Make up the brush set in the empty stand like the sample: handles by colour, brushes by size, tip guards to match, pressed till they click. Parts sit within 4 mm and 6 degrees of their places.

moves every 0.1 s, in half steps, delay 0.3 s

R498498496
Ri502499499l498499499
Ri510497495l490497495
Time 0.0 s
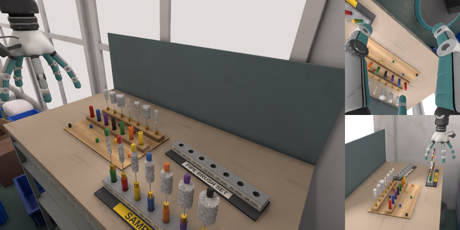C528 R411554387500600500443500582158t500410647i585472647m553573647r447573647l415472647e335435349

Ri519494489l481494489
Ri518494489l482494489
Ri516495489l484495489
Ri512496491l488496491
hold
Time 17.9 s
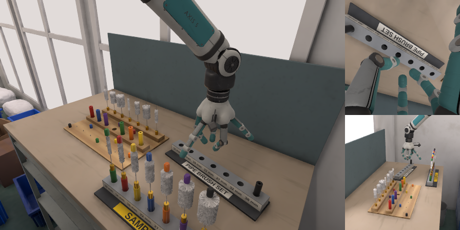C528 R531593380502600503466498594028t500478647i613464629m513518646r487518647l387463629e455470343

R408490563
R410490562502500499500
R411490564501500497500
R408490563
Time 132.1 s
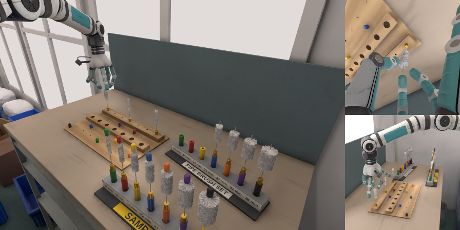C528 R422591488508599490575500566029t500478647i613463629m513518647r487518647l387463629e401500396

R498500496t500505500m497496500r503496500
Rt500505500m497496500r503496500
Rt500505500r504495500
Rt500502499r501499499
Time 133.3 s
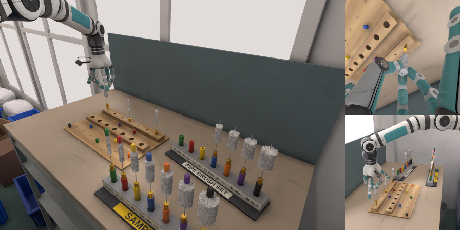C528 R422588488508599491575500566011t500487646i606465635m508511647r492511646l394465635e402500396

R549408453l506502504
R560422443i495502503l507502504
R569438435500502500500i495502503l507502504
R575452429
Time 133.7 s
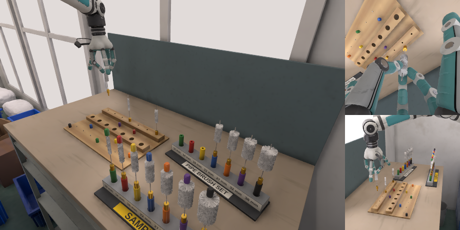C528 R428567483508599491575500566011t500487646i599468640m508511647r492511646l401468640e403484391

R578464426t500523484i496501502l504502502
R580474425
R582482424
R583490423500500500500i497501501l502500501
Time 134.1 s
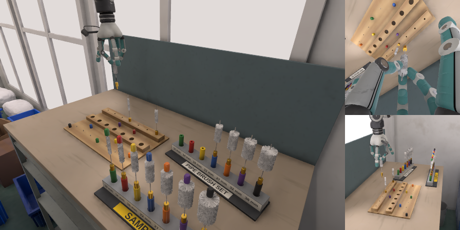C528 R443554469508599491576500565011t500487646i594469643m508511647r492511646l408470644e409468381

R583496423
R583500422
R583504422
R583508423
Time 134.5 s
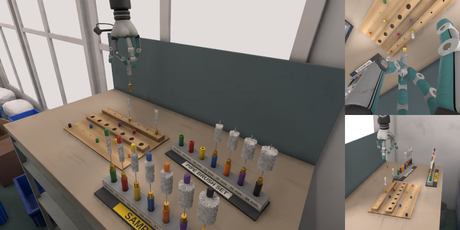C528 R462552453507599492576500565011t500487646i591470644m508511647r492511646l411471645e415459371

R582510424
R582510424
R582512424500502500500
R583514422
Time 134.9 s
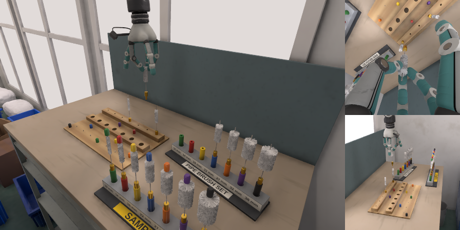C528 R480553437507599491576500565011t500487646i590471645m508511647r492511646l411471646e421455363

R583516423
R582516424
R580518425
R580522425
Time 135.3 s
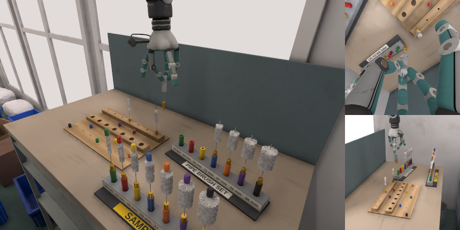C528 R498557420507599491576500565011t500487646i590471645m508511647r492511646l411471646e429455357

R581528427
R576534431502500499500
R567542435
R550542450500500500500
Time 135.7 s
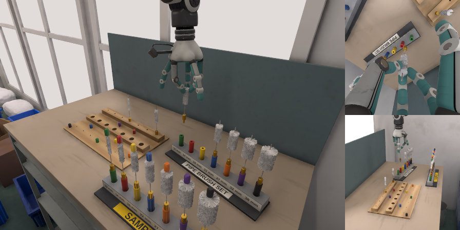C528 R516562404507599491576500565011t500487646i590471645m508511647r492511646l411471646e437458352

R528534471
R510522489
R500508496
Ri499500500m486480484r511481486
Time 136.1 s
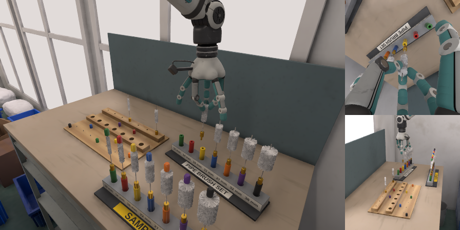C528 R529571392506599492576501565011t500487646i590471645m508511647r492511646l411471646e447464348

hold
R499498498
hold
hold
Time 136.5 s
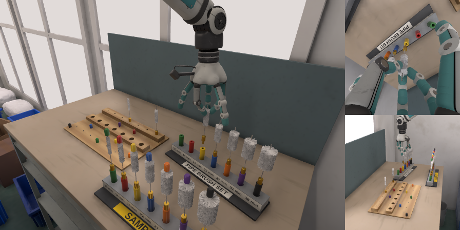C528 R530573392507599492576500565011t500487646i589471645m508511647r492511646l411471646e448465348

R498498501
hold
hold
hold
R500508496
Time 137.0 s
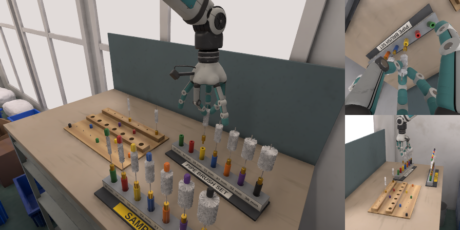C528 R530573392507599492576500565011t500487646i589471645m508511647r492511646l411471646e448465348

R500518496501500497500
R498524496
R499526498
R498526496
R498524496
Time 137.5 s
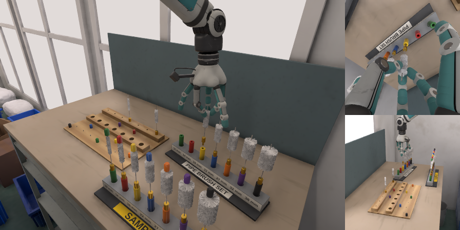C528 R530575392507599492576500565011t500487646i589471645m508511647r492511646l411471646e448466349

R499522498
R499522498
R498530496
R497538495m487481485r513482485
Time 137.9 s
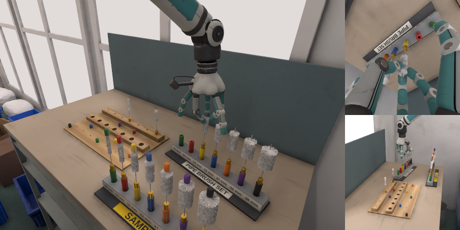C528 R530581392508599492576499565011t500487646i589471645m508511647r492511646l411471646e450468350

R496538495
hold
R495524494
R497510493
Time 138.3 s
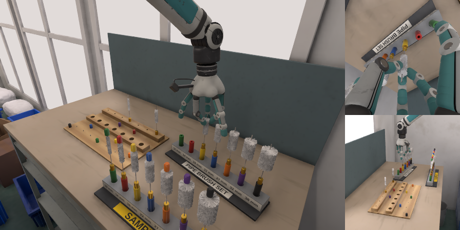C528 R531582393509599493576498565011t500488645i589471645m507512646r492511646l411471646e451470350

R497498495
R498486496
R498482496
R496482495
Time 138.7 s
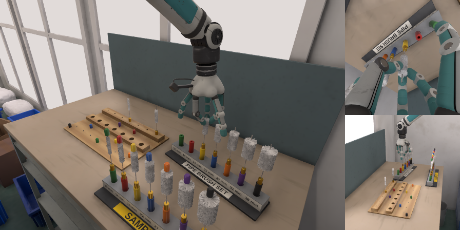C528 R530582392508599492576499565011t500488645i589471645m507512646r492511646l411471646e450469350

R496488495
hold
hold
hold
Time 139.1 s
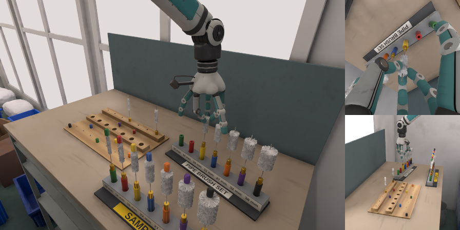C528 R530580392508599492576499565011t500488646i589471645m508512646r492511646l411471646e449468349

R499504498
R499510498
R499512498
R499512498t500518488m490485489r510486490
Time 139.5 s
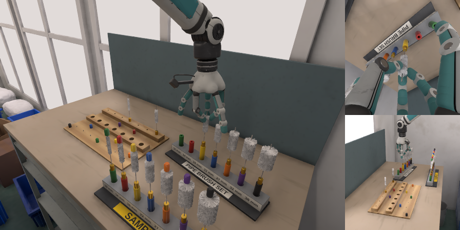C528 R530579392508599492576499565011t500488646i589471645m508512646r492511646l411471646e449468349

R498508496t500506497m496495497r503495497
R498504496t500499500m500501500r500501500
hold
R498502496t500499500m501500500r500501500
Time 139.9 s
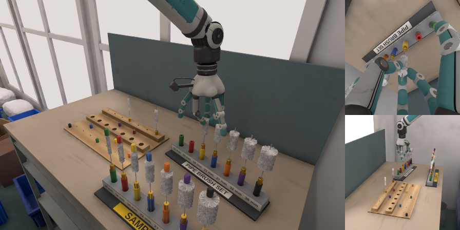C528 R530582392508599492576499565012t500487646i589471645m508512646r492511646l411471646e450469350

Rm501500500
Rt500497500i503499499m502502500r498502500l497499499
Rt500493500i510497495m505505500r495506500l490497495
Rt500492500i513496492l487496492
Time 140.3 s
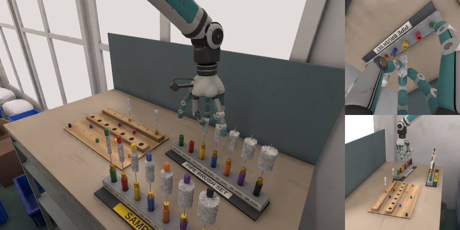C528 R530582392508599492576499565016t500485646i589471645m509514647r491513646l411471646e450469350

Rt500495500i513496492m503503500r497503500l488496492
Ri512496492l489497492
Rl489497491
R499488498i508498494l491497493
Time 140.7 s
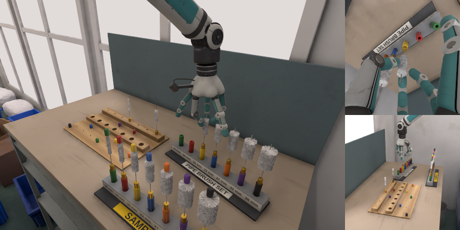C528 R530582392508599492576499565028t500478646i598468640m513518647r487518646l401468640e450469350

R499474498i506498495m499499500l494498495
R488456508499500498500t500501500
R474442521t500508496i499500500m495494496r504495497l502501502
R453452542496502497500t500501500i500500499m499499500r501499500l499500499
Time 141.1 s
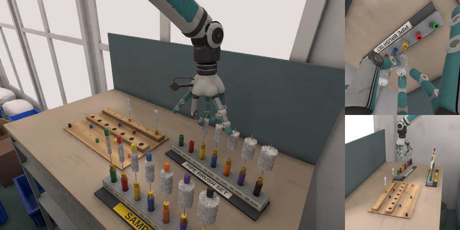C528 R530581392508599492576499565029t500477646i610464632m513518647r486518646l389464631e450469350

R437474558t500504498i500501500m497496498r503497498l501500500
R427498570496500497500t500510495i497501503m494491495r506492495l503501503
R425510571496500497500t500499501i501499499m501502501r500501501l499500499
R426520568496500497500t500501500i499500501m499498500r501498500l500500501
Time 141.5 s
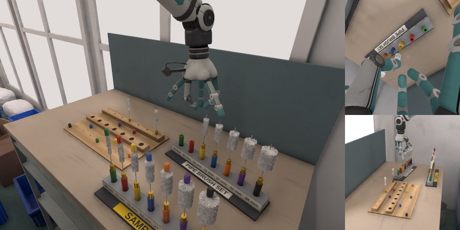C528 R523571399509599490577499564022t500481645i611464630m511515645r488516645l388464630e444463350

R427524565497502499500t500492505i503499498m505506504r496505504l498500498
R429528564497502499500m503504502r498503502l498499498
R429530566496500497500t500496502r498503502
R434532562496500497500
